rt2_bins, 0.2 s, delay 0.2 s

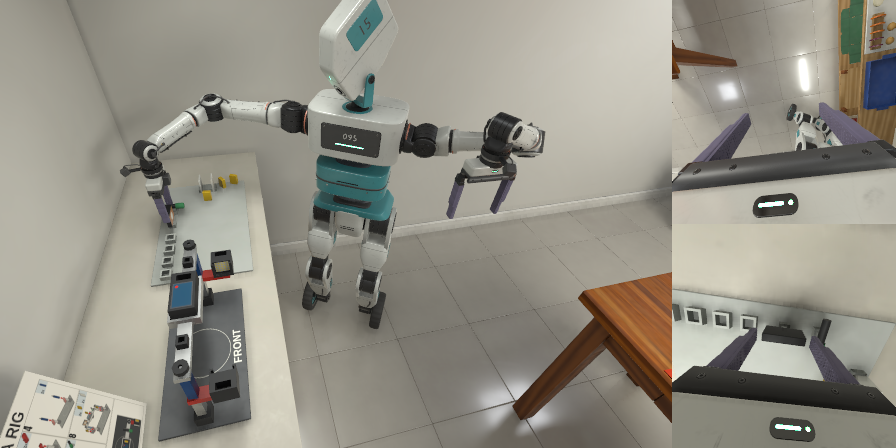R 361 -642 92, 0 1 -100, -86 -51 0, 99. L 316 415 348, 0 0 -100, 48 -88 0, 128. Base. Camera 1191 236 989, -72 -18 -67, -28 96 4

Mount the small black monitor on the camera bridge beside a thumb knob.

0 128 128 127 128 128 128 59 128 128 128 128 128 128 0 128 128 128
